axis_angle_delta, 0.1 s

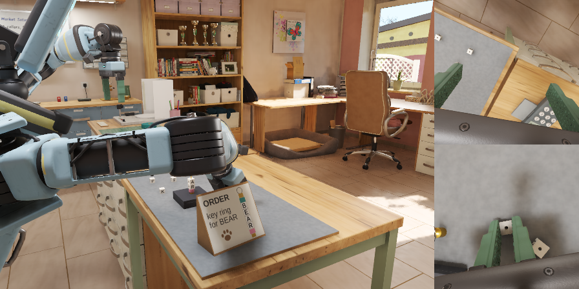R 617 -257 28, 49 4 -87, 8 -100 0, 15. L 458 196 307, 0 0 -100, 0 100 0, 110. Base. Camera -3 -913 425, 62 74 -25, 77 -64 -1

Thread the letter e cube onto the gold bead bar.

right position: 0.0 0.0 0.6; rotation: 0.17 0.82 -0.55 0.1; gripper: 1.0
left position: 0.0 0.0 0.0
base: 0.0 0.0 0.0
